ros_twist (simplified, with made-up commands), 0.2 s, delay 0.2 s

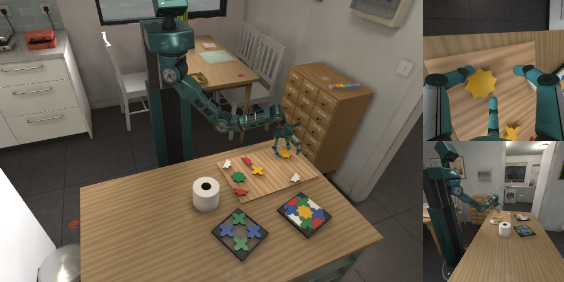R 421 482 46, 44 20 -88, 76 -60 24, 82, tips 0 -49 152, 43 25 152, -43 25 152. Base. Camera 1186 -248 908, -72 29 -64, 35 94 3

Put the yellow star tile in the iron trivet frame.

twist: {linear: {x: -0.001, y: -0.002, z: -0.006}, angular: {x: 0.02, y: -0.01, z: -0.02}}
gripper: {position: 0.062}
thumb: {thumb_x: 0.000, thumb_y: -0.008, thumb_z: -0.002}
index: {index_x: 0.000, index_y: 0.000, index_z: 0.000}
middle: {middle_x: 0.000, middle_y: 0.000, middle_z: 0.000}
cmd_vel: {linear: {x: 0.000, y: 0.000}, angular: {z: 0.00}}
